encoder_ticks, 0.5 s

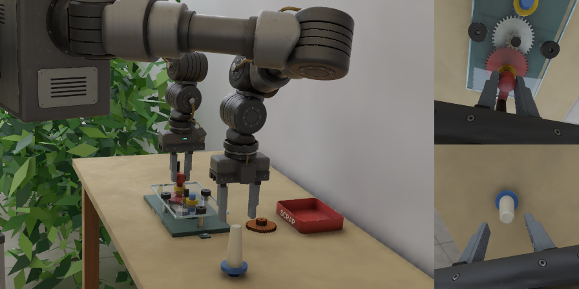R joints 93 52 -119 136 -70 -18 -85, 342 -325 136, 0 0 -100, 97 -24 0, 54. L joints 89 5 -120 100 -61 -6 -100, 446 63 86, 0 0 -100, -97 24 0, 24. Torso joints 843. Base. Camera -437 -1348 627, 56 79 -26, 82 -56 5
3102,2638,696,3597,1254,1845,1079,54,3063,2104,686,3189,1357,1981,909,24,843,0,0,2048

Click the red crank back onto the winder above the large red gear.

3102,2638,696,3597,1254,1845,1079,54,3053,2101,681,3178,1362,1975,902,0,843,0,0,2048
